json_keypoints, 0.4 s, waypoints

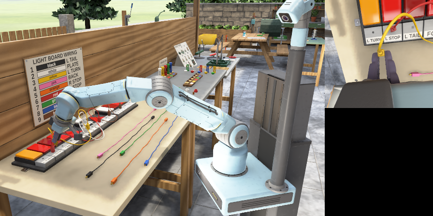R 791 -63 962, 39 -24 -89, -50 -87 2, 12. Base. Camera 631 1047 1460, -23 -91 -33, -97 24 0
{"arm": {"points": [744.0, -33.3, 1068.5, 798.7, -49.0, 961.7, 782.9, -76.4, 962.3]}, "base": [0.0, 0.0, 0.000]}

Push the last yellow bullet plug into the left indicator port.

{"arm": {"points": [766.7, -49.1, 1020.4, 842.2, -61.8, 927.4, 836.7, -81.0, 927.7]}, "base": [0.0, -0.1, 0.000]}
